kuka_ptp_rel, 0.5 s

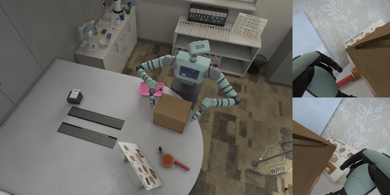R joints 28 66 -30 128 32 -54 89, 495 -209 1224, 53 34 -77, 82 0 57, 38, tips 13 5 105, 13 74 105, 5 37 63. L joints 35 63 -38 129 29 -62 96, 495 172 1224, 53 -34 -77, -82 1 -57, 38, tips 13 -5 105, 13 -74 105, 5 -37 62. Torso joints 436. Base. Camera 1410 141 2758, -52 -24 -82, -39 92 -2

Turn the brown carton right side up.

R: PTP_REL {A1 -1.52, A2 -9.00, A3 -0.48, A4 1.98, A5 -10.90, A6 -4.03, A7 0.28}
L: PTP_REL {A1 -1.67, A2 -8.40, A3 -0.75, A4 1.19, A5 -10.65, A6 -4.18, A7 0.45}
L: GRIP(38.2)
